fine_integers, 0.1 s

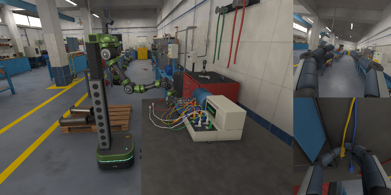R 638 -406 958, -2 14 -99, -100 7 3, 6, tips 0 -11 144, 12 12 146, -12 12 146. L 205 691 1328, -18 89 42, 98 15 11, 40, tips 0 29 146, 12 -28 147, -12 -28 146. Base. Camera 336 -1722 1531, 5 94 -35, 100 -7 -3
63842,-40609,95771,-20830,22364,1717,551,0,-1072,14433,1152,1179,14588,-1151,1198,14650,20517,69094,132845,-7271,-10058,-13130,4015,0,2902,14567,1152,-2838,14667,-1151,-2808,14624,0,0,0

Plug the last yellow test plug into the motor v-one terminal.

63842,-40643,96286,-21090,22004,1092,0,0,861,13458,1151,-400,13893,-1152,-470,13890,20546,69081,132845,-7268,-10053,-13132,3995,0,2929,14542,1152,-2826,14660,-1151,-2858,14641,-4,-9,1
